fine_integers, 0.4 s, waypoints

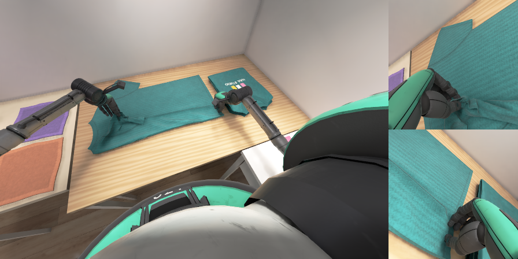R 485 -319 18, 0 0 -100, 100 1 0, 15, tips 15 32 124, 20 62 126, 4 62 125, -13 63 122, -27 64 109. L 592 187 60, -16 -3 -99, -97 -18 16, 0, tips 16 -39 125, 21 -54 126, 3 -48 126, -13 -47 122, -28 -49 109. Base. Head -20 56. Camera 86 -24 573, 49 -19 -85, -34 -94 2
48549,-31906,1843,22116,22275,53,1463,1525,3219,12388,2032,6190,12566,395,6174,12547,-1253,6264,12170,-2746,6418,10897,59198,18741,6028,23141,-19287,-1558,0,1567,-3939,12536,2105,-5365,12629,265,-4814,12625,-1259,-4741,12195,-2757,-4903,10918,0,0,0,-3491,9782

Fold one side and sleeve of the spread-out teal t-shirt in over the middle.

47353,-31684,1643,22156,22310,7,1631,1420,3019,12488,2135,6069,12463,396,6146,12580,-1253,6248,12165,-2750,6412,10899,59062,18366,6228,23229,-19360,-1498,7,1741,-6102,11698,1988,-4072,12111,415,-4156,12283,-1255,-4800,12187,-2750,-4899,10918,-2,-26,-6,-3493,9782
